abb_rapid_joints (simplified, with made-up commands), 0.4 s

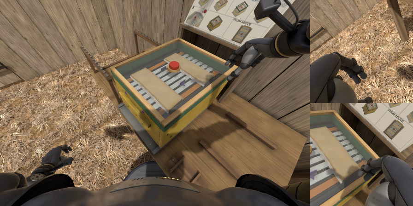R joints 79 70 -45 133 75 -99 81, 442 -263 418, 10 24 -97, 94 -35 1, 63, tips 15 8 125, 24 85 125, 6 85 125, -10 40 66, -21 39 59. L joints 49 98 -127 131 -34 -60 145, 239 442 38, 18 -1 -98, -81 -57 -14, 34, tips 15 -22 124, 23 -72 125, 6 -71 125, -10 -40 66, -22 -39 59. Torso joints 530. Base. Head 0 54. Camera 123 0 663, 58 0 -81, 0 -100 0
T_ROB_R: MoveAbsJ [78.8,69.6,-44.6,132.8,75.2,-98.6,80.6], v10, fine, tool0;
T_ROB_R: g_MoveTo 62.5;
T_ROB_R: Set_thumb [15.3,7.9,124.6];
T_ROB_R: Set_index [24.1,85.4,125.3];
T_ROB_R: Set_middle [6.4,85.4,125.2];
T_ROB_R: Set_ring [-9.9,39.9,65.9];
T_ROB_R: Set_little [-21.1,39.2,59.5];
T_ROB_L: MoveAbsJ [49.4,97.6,-127.2,130.6,-34.5,-59.8,144.5], v10, fine, tool0;
T_ROB_L: g_MoveTo 33.9;
T_ROB_L: Set_thumb [14.8,-22.4,124.3];
T_ROB_L: Set_index [23.2,-71.8,124.9];
T_ROB_L: Set_middle [5.7,-70.9,125.1];
T_ROB_L: Set_ring [-9.9,-40.3,66.1];
T_ROB_L: Set_little [-21.6,-38.8,59.5];
Set_torso [529.9];
Set_base [0.0,0.0,0.0];
Set_head [0.1,54.3];

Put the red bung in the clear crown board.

T_ROB_R: MoveAbsJ [76.9,81.3,-40.1,135.4,82.8,-93.8,75.6], v150, fine, tool0;
T_ROB_R: g_MoveTo 62.8;
T_ROB_R: Set_thumb [15.5,7.8,124.5];
T_ROB_R: Set_index [24.1,85.5,125.3];
T_ROB_R: Set_middle [6.5,85.3,125.1];
T_ROB_R: Set_ring [-9.9,40.0,66.1];
T_ROB_R: Set_little [-20.9,39.1,59.4];
T_ROB_L: MoveAbsJ [49.4,97.6,-127.2,130.6,-34.4,-59.9,144.5], v10, fine, tool0;
T_ROB_L: Set_thumb [15.5,-22.1,124.3];
T_ROB_L: Set_index [23.4,-72.4,124.9];
T_ROB_L: Set_middle [5.3,-70.7,125.1];
T_ROB_L: Set_ring [-9.9,-40.2,66.2];
T_ROB_L: Set_little [-21.4,-38.8,59.6];
